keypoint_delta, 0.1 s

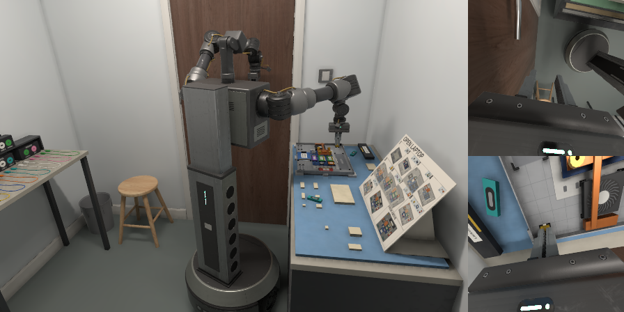R 586 659 1637, 2 100 1, -98 1 19, 3. L 120 385 1884, 0 100 1, -25 1 -97, 38. Base. Camera 1509, -2 40 92, 100 4 0

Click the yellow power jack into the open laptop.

R501509499502501497493500499 L504501502499500500499500500
